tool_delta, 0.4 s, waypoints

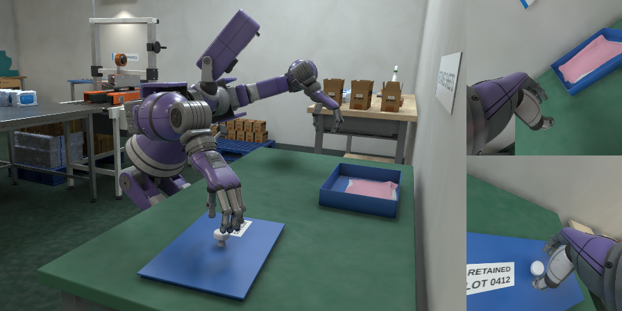R -11 316 742, 0 100 0, 60 0 -80, 62, tips 15 8 124, 21 85 125, 4 86 125, -12 86 122. L 340 234 1390, 0 100 0, -91 0 41, 40, tips 15 -19 124, 21 -75 125, 4 -74 125, -12 -75 122. Base. Camera 386, 1 24 97, 100 -3 0

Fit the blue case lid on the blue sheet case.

R499500515500500500490t500507500i500495500m500495500r500495500 L500500500500500500499t500500500m500500500
